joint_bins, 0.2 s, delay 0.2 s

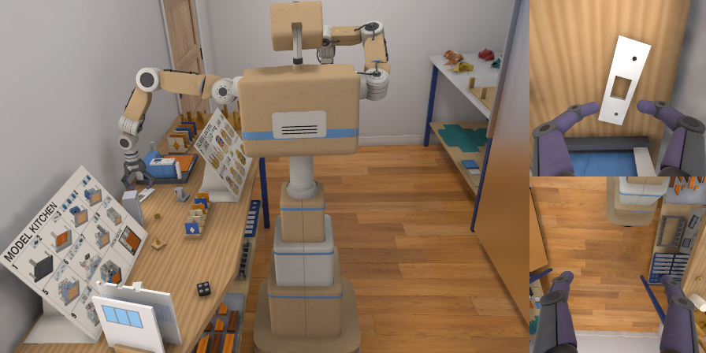R joints 116 10 -101 90 -84 25 79, 391 -120 269, 0 0 -100, 0 100 0, 126, tips 0 -74 146, 0 74 147. L joints -15 107 -90 84 16 23 7, -3 699 43, 0 -1 -100, -2 100 -1, 50, tips 0 34 132, 0 -33 133. Torso joints 623. Base. Camera -1545 -26 959, 87 10 -49, 8 -99 -7

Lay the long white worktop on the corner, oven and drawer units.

128 128 128 128 128 128 128 255 128 128 128 128 128 128 122 124 125 123 138 127 99 102 128 128 128 128 128 128 128 128 128 128
